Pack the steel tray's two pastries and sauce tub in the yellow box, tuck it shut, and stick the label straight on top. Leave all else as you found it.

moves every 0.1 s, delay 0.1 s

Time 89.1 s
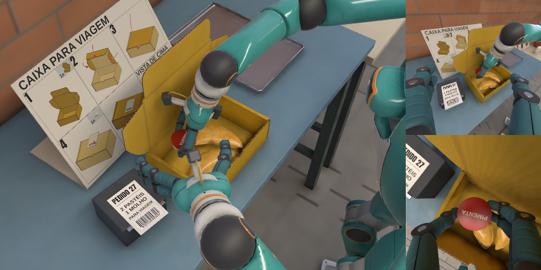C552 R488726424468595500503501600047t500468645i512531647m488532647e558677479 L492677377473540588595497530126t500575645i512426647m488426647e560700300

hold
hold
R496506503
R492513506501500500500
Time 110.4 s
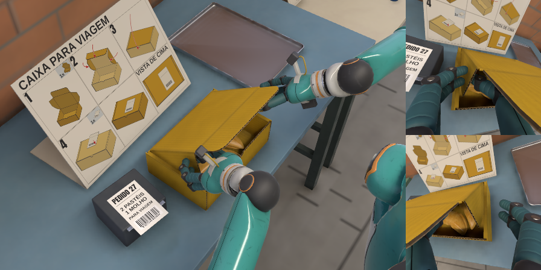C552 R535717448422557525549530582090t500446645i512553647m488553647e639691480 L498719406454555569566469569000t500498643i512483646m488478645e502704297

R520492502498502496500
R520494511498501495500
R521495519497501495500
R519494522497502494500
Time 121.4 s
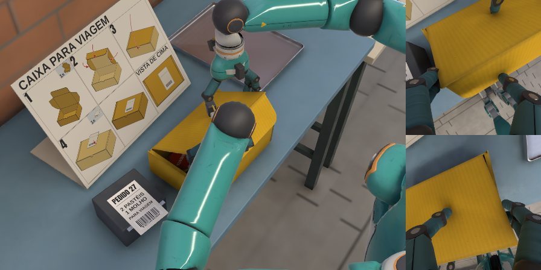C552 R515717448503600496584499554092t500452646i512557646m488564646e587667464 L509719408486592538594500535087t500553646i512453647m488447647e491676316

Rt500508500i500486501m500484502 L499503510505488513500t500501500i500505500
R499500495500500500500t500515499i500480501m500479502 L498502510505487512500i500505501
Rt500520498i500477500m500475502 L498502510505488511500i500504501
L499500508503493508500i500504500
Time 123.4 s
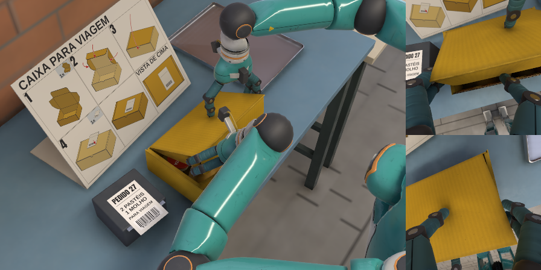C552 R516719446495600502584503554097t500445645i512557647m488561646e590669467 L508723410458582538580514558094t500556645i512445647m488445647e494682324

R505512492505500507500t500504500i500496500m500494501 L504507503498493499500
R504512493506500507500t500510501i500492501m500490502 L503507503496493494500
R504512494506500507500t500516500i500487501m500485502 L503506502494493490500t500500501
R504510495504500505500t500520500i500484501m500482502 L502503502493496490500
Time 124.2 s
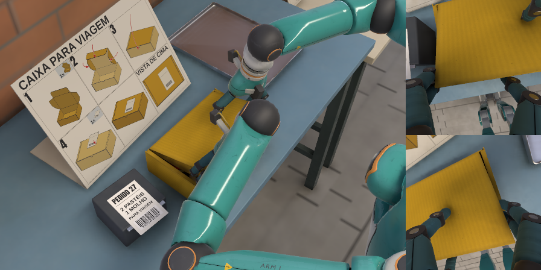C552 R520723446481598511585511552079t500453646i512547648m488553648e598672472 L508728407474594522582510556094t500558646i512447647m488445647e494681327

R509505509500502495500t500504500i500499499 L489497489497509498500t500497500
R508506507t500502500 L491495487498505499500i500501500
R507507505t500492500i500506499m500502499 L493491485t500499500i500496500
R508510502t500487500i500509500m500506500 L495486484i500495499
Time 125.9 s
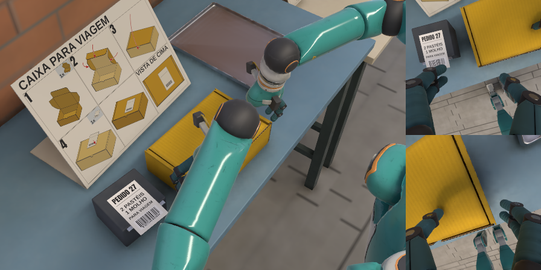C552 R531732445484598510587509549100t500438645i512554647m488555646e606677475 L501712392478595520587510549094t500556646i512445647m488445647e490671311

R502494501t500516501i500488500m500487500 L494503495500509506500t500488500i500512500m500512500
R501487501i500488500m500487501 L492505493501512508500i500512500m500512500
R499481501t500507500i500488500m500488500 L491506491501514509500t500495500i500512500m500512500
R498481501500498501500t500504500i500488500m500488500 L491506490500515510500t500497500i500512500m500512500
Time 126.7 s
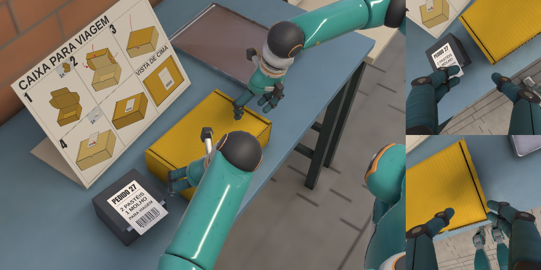C552 R529722447478597508582514556047t500461646i512526647m488526647e608672477 L494717385464587533593534512048t500537646i512472647m488472647e491670295

R491492509498492507500t500512500i500488500m500488500 L491507490501515510500t500499500i500502500m500502500
R491492509498492507500t500512500i500494500m500495500 L490506490500515510500t500497499i500506499m500506499
R492492509498492507500t500512500i500495500m500495500 L490506491500515510500i500501500m500501500
R492492509498493507500t500512500 L491507490500515510500t500494499i500502499m500502499
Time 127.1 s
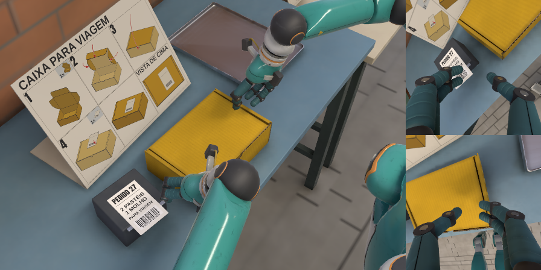C552 R525719450469595503574522563025t500474646i512517647m488516647e612672479 L490719382461582542589546493039t500532645i512476646m488475646e493668284

R491492508498493507500t500502499i500495499m500496499 L491507490500515510500t500492499i500503499m500503499
R491492509497492507500t500502500i500499500m500499500 L490506490501515510500t500497500i500499500m500499500
R492492509497492507500t500502499i500498499m500499499 L490506491501515509500t500499500i500501500m500501500
R492492509498493506500t500507499i500497499m500497499 L491506491500515509500t500501501i500497501m500498501
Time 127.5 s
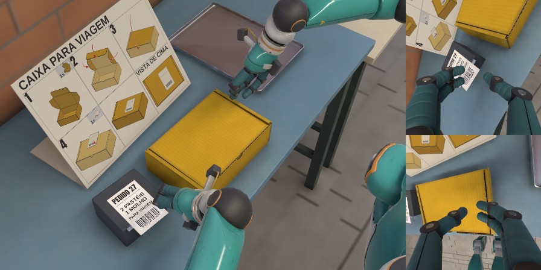C552 R521715454460591495563532570016t500481645i512513647m488514646e615672480 L486722378460576552577558475032t500526645i512477646m488476646e497665274

R491492509498493506500t500503500i500501500m500501500 L490507491500515510500
R492492509498492507500t500501500i500499500m500499500 L490507491500515510500
R492492509498492507500t500500501i500502501m500502501 L490507492500515510500m500499500
R493493508498493506500 L491506494501514509500
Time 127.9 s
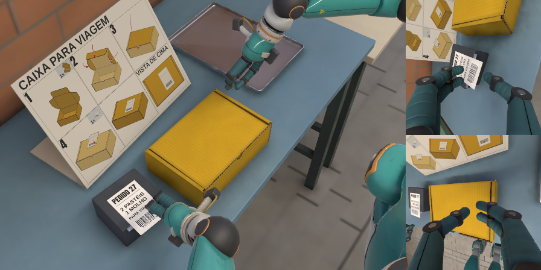C552 R517711458451586486550541577011t500485645i512513646m488513646e618673481 L482725374462569562557570457034t500527646i512475646m488475647e501662266

R494495506498495505500 L492506495501513508500
R496497504498497503500i500501500 L494504497500508506500
L498501499500503502500
hold
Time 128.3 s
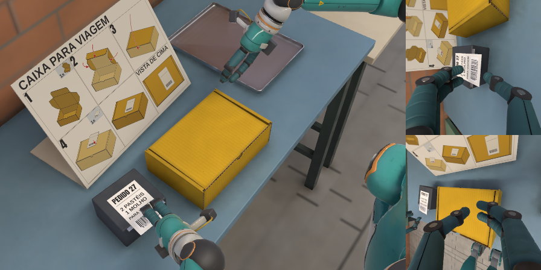C552 R515709460448584481544545578011t500485646i512514647m488514647e618673481 L480726373465565567545575451035t500527646i512475646m488475647e503661264

hold
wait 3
R500501499
hold
hold
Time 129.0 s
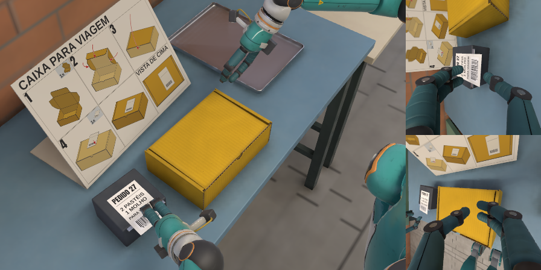C552 R515709460448584481544545578012t500485646i512514647m488514647e618674481 L480726373465565567546574451035t500527646i512475646m488475647e503661264

hold
L498509503t500495500i500505500m500505500
L497516506
L495517508t500495500i500505500
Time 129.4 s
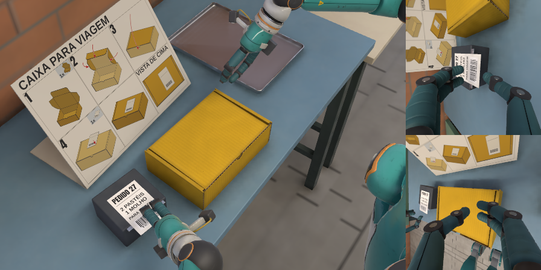C552 R515709459448584481544545578012t500485646i512514647m488514647e618674481 L479730375465565567546574451027t500523646i512478647m488478647e502664265

L493514509t500496499m500503499
L492510509t500499500i500500501m500501500
L493505509i500501500
L495502506
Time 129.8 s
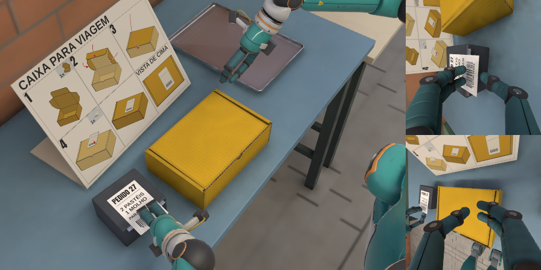C552 R515709459448584481544545578012t500485646i512514647m488514647e618674481 L476734378465565567546574451024t500521645i512479647m488480646e500669269

hold
hold
hold
Lt500495500i500505500m500505500
hold
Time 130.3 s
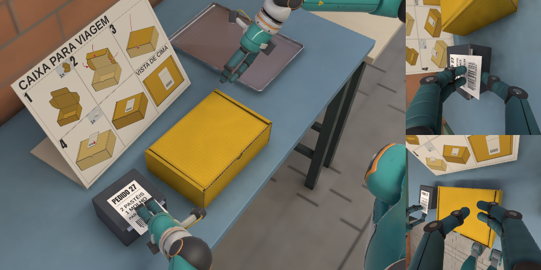C552 R515709460448584481544545578012t500485646i512514647m488514647e618674481 L475734379465565567546574451022t500520646i512481647m488480647e500669270

Lt500495500i500505500m500505500
Lt500495500i500505500m500505500
Lt500495500i500505500m500505500
Lt500495500i500505500m500505500
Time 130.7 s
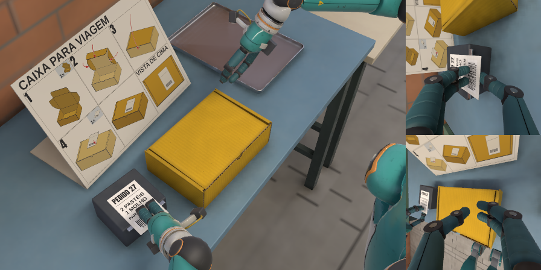C552 R515709460448584481544545578012t500485646i512514647m488514647e618674481 L475734379465565567546574451009t500514646i512487647m488487647e500669270

Lt500495500i500505500m500505500
Lt500495500i500505500m500501500
L500500500t500500499i500505500
Lt500497499i500502499m500504499
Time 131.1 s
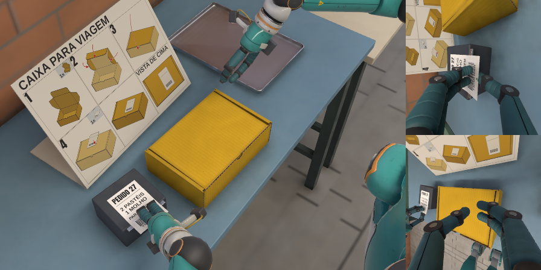C552 R515709460448584481544545578012t500485646i512514647m488514647e618674481 L475734379465565567546575451003t500510646i512491647m488488647e500669269

Lt500493496i500505497m500508497
Lt500487495i500508496m500511496
Lt500488494i500510495m500512495
Lt500490495
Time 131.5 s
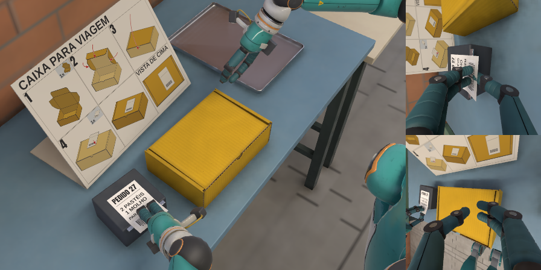C552 R515709459448584481544545578012t500485646i512514647m488514647e618674481 L475734379465565568545575452000t500507644i512492646m488489647e500669269

Lt500491496
hold
hold
L500491500497499498500
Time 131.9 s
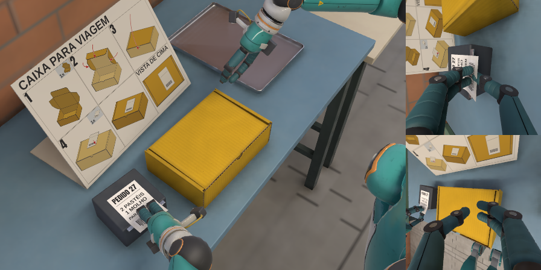C552 R515709460448584481544545578012t500485646i512514647m488514647e618674481 L475734379465565568545575452000t500507644i512492646m488490647e500669269

L498480502496499497500
L496473504496500496500i500510496
L495472505496500496500
L494471506497500497500
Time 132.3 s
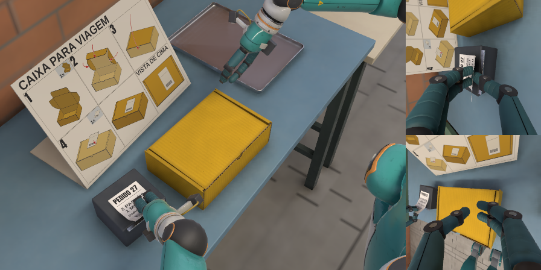C552 R515709459448584481544545578012t500485646i512514647m488514647e618673481 L474724380468570563549569448000t500506644i512493646m488493646e498661272

L495471507
L496471506e499483503
L497471505
L501473508
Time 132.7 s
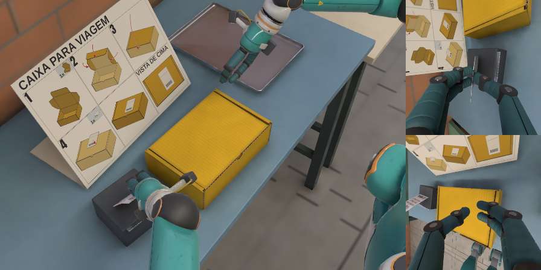C552 R515710460449584481544545578012t500485646i512514647m488514647e618674481 L472711383469572562550568447000t500506644i512493646m488493646e498654274

L506475514501499501500
L517485526501498501500
L528495537501498500500
L533500543501497500500
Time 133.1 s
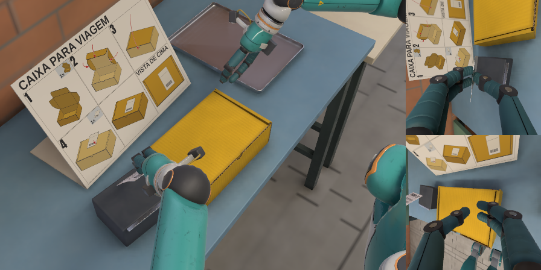C552 R515709459448584481544545578012t500485646i512514647m488514647e618674481 L479704393467571562551569449000t500506644i512493646m488493646e494655283

L533500543501497501500
L533499543501497501500
L533499543501497501500e494510557
L533500543500497501500
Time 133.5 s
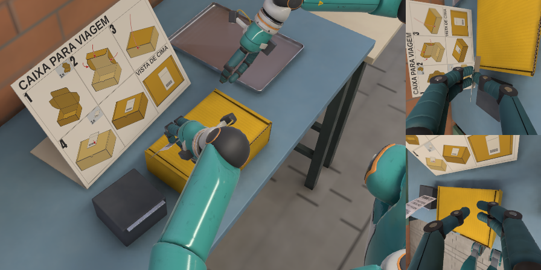C552 R515709459448584481544545578012t500485646i512514647m488514647e618674481 L493704412463570562552570452000t500506644i512493646m488493646e489662306

L533500542500497501500
L532503540501497501500
R499501499 L529506535501497501500
R494504493 L519515520501498501500
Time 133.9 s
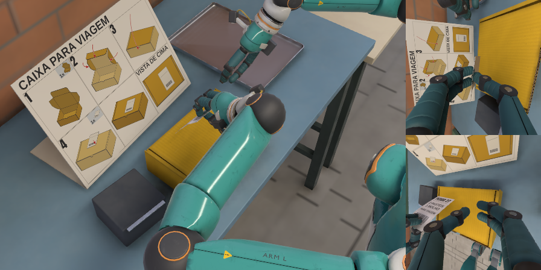C552 R515709459448584481544545578012t500485646i512514647m488514647e618674481 L507705429459569560553572455000t500506644i512494646m488493646e492666330

R488508487 L509525505502500502500
R484510482500500501500 L503528497
R482511480499499501500 L503525496501500501500
R483511482 L505522496501500501500
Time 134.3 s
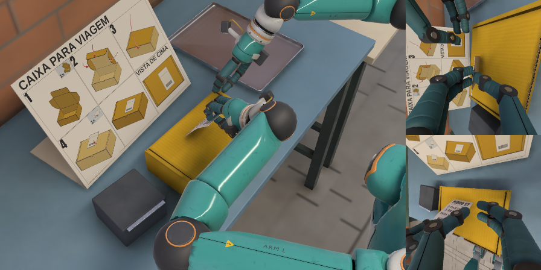C552 R508713452448583480543545578012t500485646i512514647m488514647e612676478 L509716430458566562552574456000t500506644i512494646m488493646e493673332

R486510485 L505519496i500510495m500508497
R492505491 L503511497
R498501496
hold
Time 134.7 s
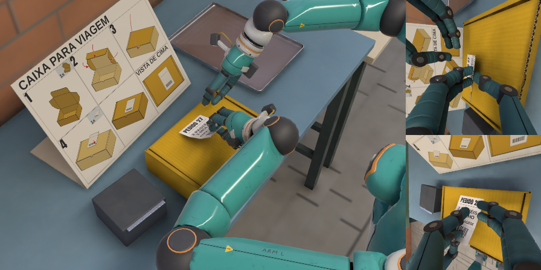C552 R504716448448583480543546578012t500485646i512514647m488514647e607678476 L511721429458566562552574457000t500506644i512494646m488493646e494676331

hold
hold
hold
R493505494 L502505500500499500500
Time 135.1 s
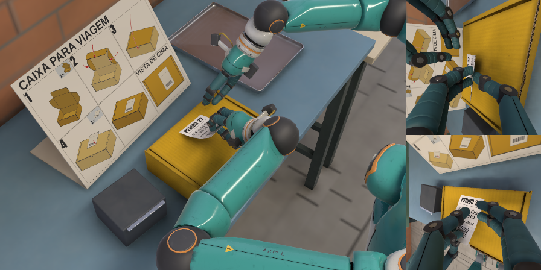C552 R505716448448583480543546578012t500485646i512514647m488514647e608678476 L511721429458566562552574457000t500506644i512494646m488493646e494676331

R487510488 L504510499500498500500
R485513485 L504512498
R485512485500501501500 L502510497500499500500
R485513487 L502507498
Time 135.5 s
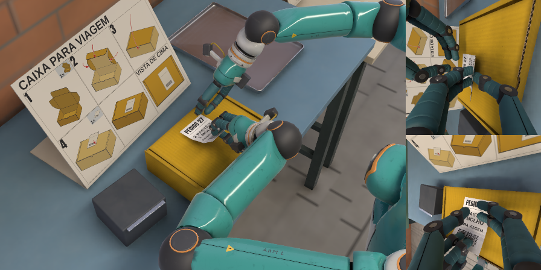C552 R498721442447583480543546578012t500485646i512514647m488514647e602681472 L512725428456566561553574458000t500506644i512494646m488493646e495679332

R487513488
R493512493
R497511497499500500500
R500511500
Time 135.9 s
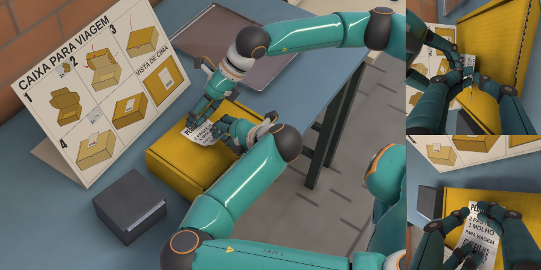C552 R495726439447582480543547577012t500485646i512514647m488514647e598683469 L513726428456566561553574458000t500506644i512494646m488493646e495680332

R500509500500500500500
R500506500
hold
Rm500504502
